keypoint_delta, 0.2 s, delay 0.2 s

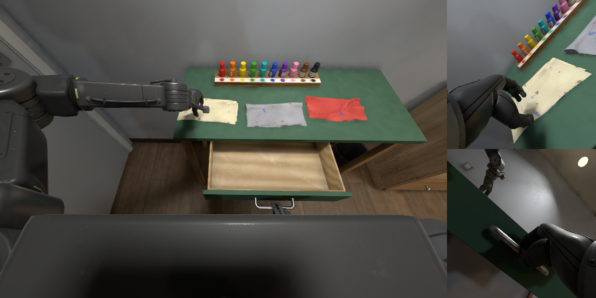R 191 635 96, 0 47 88, 0 -88 47, 0, tips 13 36 103, 20 42 105, 5 38 103, -9 36 47, -18 35 42. L -96 476 424, 1 100 9, -16 9 -98, 34, tips 13 -16 104, 20 -63 105, 5 -63 105, -8 -34 55, -18 -33 50. Base. Head 0 62. Camera 1352, 0 88 47, 100 0 0

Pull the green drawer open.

R500498490500501500500501500t503533479i494479488m499487490r500499500l500500500 L500500499501499506500499497t500500500i500500500m500500500r500500500l501500500 B500500500 E500500
